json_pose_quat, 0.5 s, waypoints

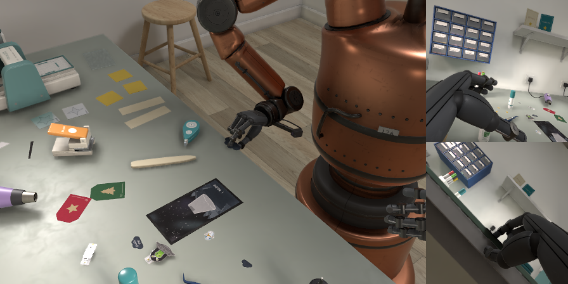R 379 -234 -12, 82 -12 -56, 56 -8 83, 7, tips 13 30 103, 13 64 105, 5 37 60, -8 34 53. L 555 156 191, 10 -94 -33, -93 3 -36, 81, tips 13 10 103, 18 -89 104, 3 -89 105, -11 -90 102. Camera 1056 185 643, -63 -45 -63, -58 81 0
{"right": {"position": [0.379, -0.234, -0.012], "rotation": [0.353, 0.668, 0.578, 0.307], "gripper": 0.007, "thumb": [0.013, 0.030, 0.103], "index": [0.013, 0.064, 0.105], "middle": [0.005, 0.037, 0.060], "ring": [-0.008, 0.034, 0.053]}, "left": {"position": [0.555, 0.156, 0.191], "rotation": [0.296, 0.487, -0.655, 0.496], "gripper": 0.081, "thumb": [0.013, 0.010, 0.103], "index": [0.018, -0.089, 0.104], "middle": [0.003, -0.089, 0.105], "ring": [-0.011, -0.090, 0.102]}}

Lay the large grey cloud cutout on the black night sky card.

{"right": {"position": [0.380, -0.234, -0.011], "rotation": [0.352, 0.669, 0.579, 0.306], "gripper": 0.004, "thumb": [0.013, 0.031, 0.102], "index": [0.014, 0.058, 0.104], "middle": [0.005, 0.036, 0.060]}, "left": {"position": [0.554, 0.157, 0.192]}}
